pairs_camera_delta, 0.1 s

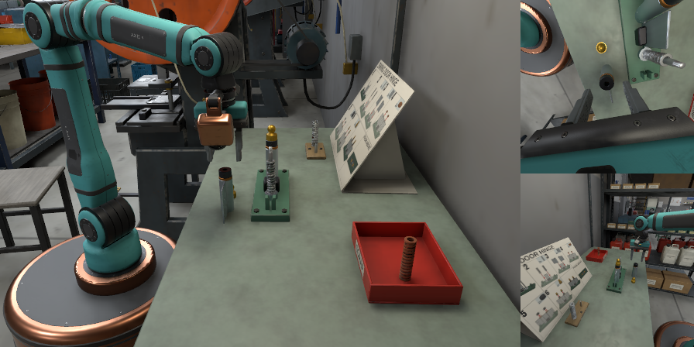R -82 -40 941, 3 91 42, 100 0 -6, 55. Camera 498, -2 -91 -42

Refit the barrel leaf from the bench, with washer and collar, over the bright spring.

position x=+0 y=+13 z=+6 rotation rx=+0.0 ry=+0.0 rz=+0.0 grip=-5
